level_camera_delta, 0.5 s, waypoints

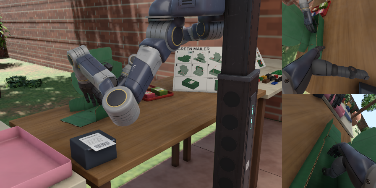R -137 448 1405, -14 99 9, -67 -2 -74, 52, tips 15 15 124, 21 82 125, 4 82 125, -12 83 122, -27 84 109. L -198 366 1030, -3 97 -24, -17 -24 -96, 96, tips 95 19 85, 26 -138 103, 4 -156 99, -17 -142 101, -37 -122 87. Base. Camera 1255, -1 28 96, 100 3 0

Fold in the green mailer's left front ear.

R496524504500500500504t499496500m500499500r500500500l500500500 L516572532500507501500t517492478i500496495m500503504r500500500l499498497 B500500500
